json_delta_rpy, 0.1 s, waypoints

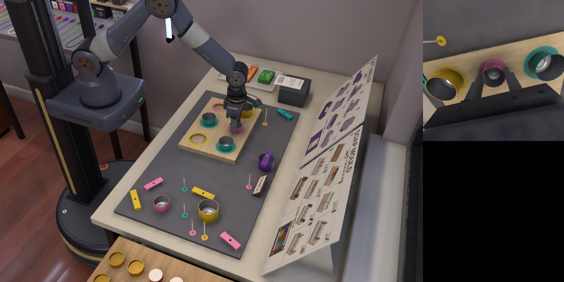R 574 110 50, 2 0 -100, 8 -100 0, 47. Base. Camera 915 -949 971, -29 69 -67, 92 38 0

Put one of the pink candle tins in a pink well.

{"arm": {"position": {"x": -0.1, "y": -0.2, "z": 0.6}, "rotation": {"roll": 0.0, "pitch": -0.2, "yaw": 0.0}, "grip": 0.54}, "base": {"forward": 0.1, "left": -0.7, "turn_left": 0.0}}
